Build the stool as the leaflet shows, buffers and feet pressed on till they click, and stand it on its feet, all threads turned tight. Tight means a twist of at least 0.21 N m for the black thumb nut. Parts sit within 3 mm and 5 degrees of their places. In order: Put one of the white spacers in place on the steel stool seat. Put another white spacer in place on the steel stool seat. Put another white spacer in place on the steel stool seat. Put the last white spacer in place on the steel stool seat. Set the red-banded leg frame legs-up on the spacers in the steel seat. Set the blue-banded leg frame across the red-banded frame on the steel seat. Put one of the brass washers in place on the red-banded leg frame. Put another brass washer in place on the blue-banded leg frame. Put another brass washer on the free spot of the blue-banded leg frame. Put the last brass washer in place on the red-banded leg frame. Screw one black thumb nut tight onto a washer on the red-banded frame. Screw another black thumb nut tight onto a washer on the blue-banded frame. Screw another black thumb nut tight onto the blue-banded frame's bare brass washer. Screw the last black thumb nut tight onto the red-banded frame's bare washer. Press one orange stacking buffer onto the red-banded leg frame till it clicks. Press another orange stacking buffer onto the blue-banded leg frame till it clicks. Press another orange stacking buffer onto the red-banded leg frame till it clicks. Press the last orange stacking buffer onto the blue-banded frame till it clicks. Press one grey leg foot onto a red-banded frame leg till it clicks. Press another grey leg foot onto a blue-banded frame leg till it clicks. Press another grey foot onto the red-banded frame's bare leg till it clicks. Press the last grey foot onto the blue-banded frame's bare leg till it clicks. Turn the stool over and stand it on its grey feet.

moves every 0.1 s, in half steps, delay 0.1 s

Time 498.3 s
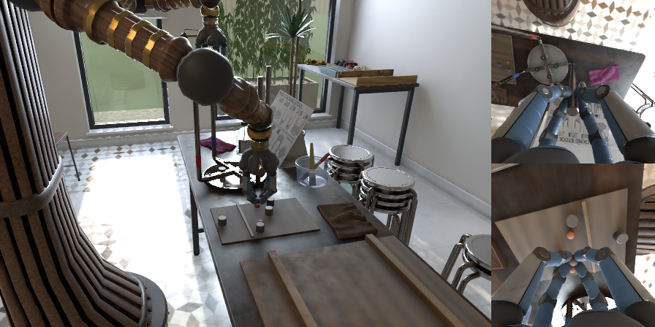C524 R511652524500600500424500565015t500483678i517499678m500517678r483499678e485537434 L469569636500600500406500533014t500516679i517500679m501483680r483500679e383502694

R417494570500478500500 Lt499488493
R420494574501478502500e514510561 Lt499488493
R430494580501480502500e515508573 Lt499488493
R440494588501482502500e512512582 Lt499488493
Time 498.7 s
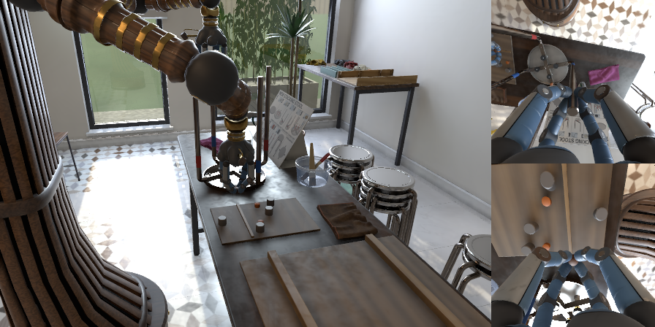C524 R493650540500600500414500551015t500483678i517499678m500517678r483499678e487539446 L469569636500600500406500533014t500516679i517500679m501483680r483500679e383502694

R460494595501488502500e509514592 Lt499488493
R485496602501492502500e508512600 Lt499488493
R503496604503494500500e505508603 Lt499488493
R513492604503494500500 Lt499488493r516501491
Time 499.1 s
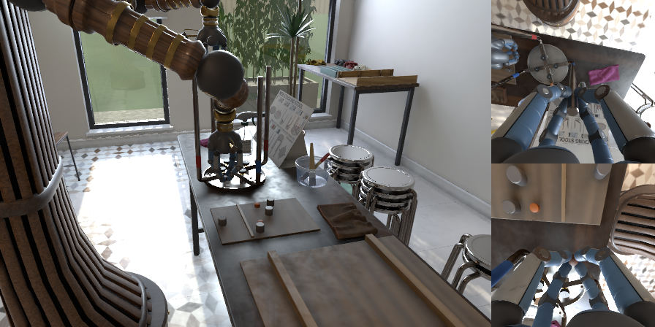C524 R486650559499600500410499544015t500483678i517499678m500517678r483499678e489541462 L469569636500600500406500533013t500516679i517500679m501483680r483500679e383502694

R516486604506490501500 Lt499488493
R513482604507486503500 Lt499488493i486499492
R509482602510482503500e490494586 Lt499487493i485499491m498519489r517501490
R502484602514480505500e486496579 Lt499488494i486499493m499518490r516501491
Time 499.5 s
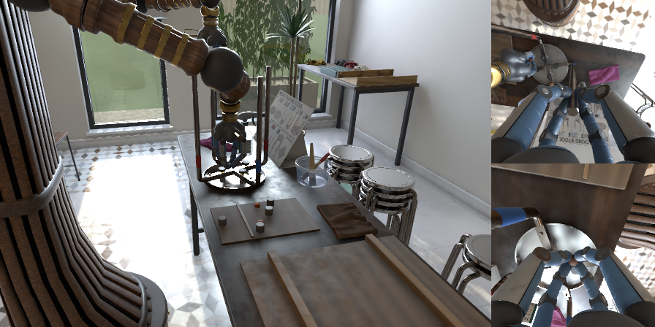C524 R489647587497600503406496535015t500483678i517499678m500517678r483499678e488540489 L469569636500600500406500533014t500516679i517500679m501483680r483500679e383502694

R489492601517482507500i490501496r511501495e480508571 Lt499488494
R474504597520486508500e472520564 Lt499488493i486500492
R465516592520490508500e467526561 Lt499487492i485500491m498519489r517501490
R459524584517492507500 Lt499488493i486500492m498518490r516501491
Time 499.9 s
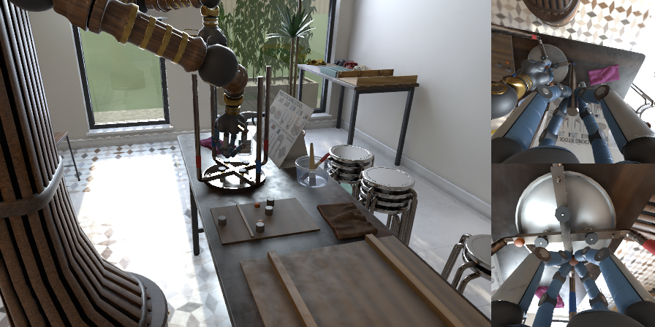C524 R486646607490599512403488523015t500483678i517499678m500518678r483500678e484542500 L469569636500600500406500533014t500516679i517500679m501483680r483500679e383502694

R460528568512494503500 Lt499488493
R468526548 Lt499488494
R481516526504500499500 Lt499488494
R493504507 Lt499487493i485499492m499519489r517501490
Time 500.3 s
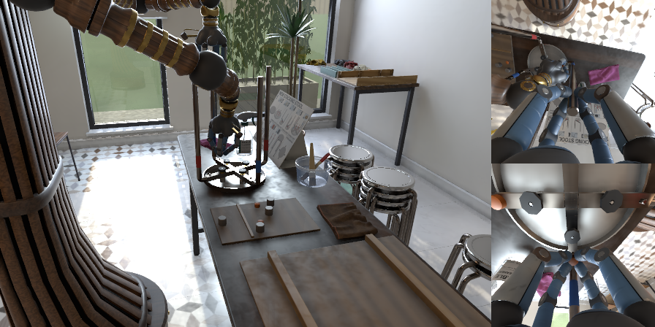C524 R478652624485597519403482517015t500483678i517500679m500518678r483500678e476547513 L469569636500600500406500533013t500516679i517500679m500483680r483500679e383502694

Lt499486492i482499490m498521488r519501489
Ri489501494r511501494 Lt499487493i485500492m498519489r517501490
Lt499488493i486500492m499518490r516501491
Lt499488493
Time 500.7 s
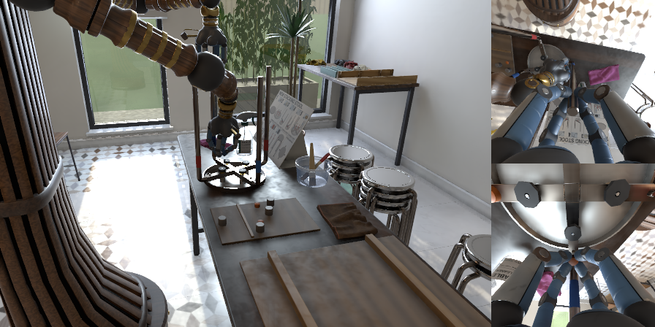C524 R477653625485597520403482517015t500483678i517500679m500518678r483500678e475548513 L469569636500600500406500533013t500516679i517500679m500483680r483500679e383502694

R499502498 Lt499488493
R500512497 Lt499488493
R499520496 Lt499488493
R498516497 Lt499488493
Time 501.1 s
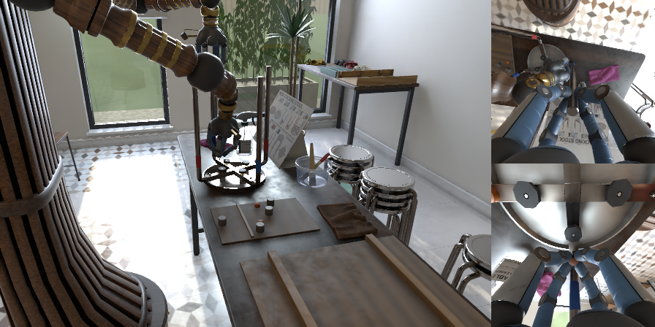C524 R477655625485597520403482517015t500483678i517500678m500518678r483500678e474548514 L469569636500600500406500533013t500516679i517500679m501483680r483500679e383502694

R497510500 Lt499488493
R498504501 Lt499488493
R497502502 Lt499488494
Lt499488494
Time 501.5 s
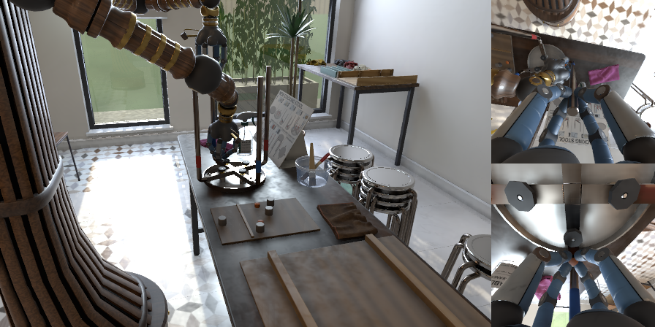C524 R477658625485597520403482517015t500483678i517500678m500518678r483500678e473550515 L469569636500600500406500533014t500516679i517500679m501483680r483500679e383502694

R496502498 Lt499488493r516500491
R498502497 Lt499488493
Lt499488493
Lt499488493
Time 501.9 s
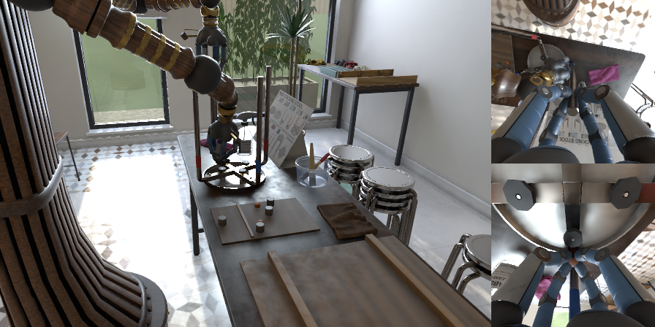C524 R477658625485597520403482517015t500483678i517500678m500518678r483500678e473550515 L469569636500600500406500533013t500516679i517500679m501483680r483500679e383502694

Lt499488493
Rt500505498i492501496m500491496r508501496 Lt499488494
Rt500501499i498500499m500497499r502500499 Lt499488494
R499498498t500499500i501500500m500501500r499500500 Lt499488494
R499496498t500498500i501500500r499500500 Lt499488493
